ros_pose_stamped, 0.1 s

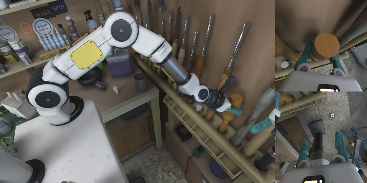R 456 -235 432, 0 0 -100, 0 -100 0, 72. L 627 -53 248, 76 -31 -58, -38 -92 -1, 43. Camera 189 -251 748, 23 68 -70, 88 -45 -15
right_pose: {position: {x: 0.4558, y: -0.2354, z: 0.4320}, orientation: {x: 1.000, y: 0.000, z: -0.001, w: 0.000}}
right_gripper: {position: 0.0720}
left_pose: {position: {x: 0.6265, y: -0.0533, z: 0.2484}, orientation: {x: 0.870, y: -0.176, z: 0.452, w: 0.087}}
left_gripper: {position: 0.0426}

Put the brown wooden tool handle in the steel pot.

right_pose: {position: {x: 0.4557, y: -0.2353, z: 0.4321}, orientation: {x: 1.000, y: 0.000, z: -0.001, w: 0.001}}
left_pose: {position: {x: 0.6275, y: -0.0538, z: 0.2725}, orientation: {x: 0.870, y: -0.176, z: 0.452, w: 0.087}}
left_gripper: {position: 0.0328}
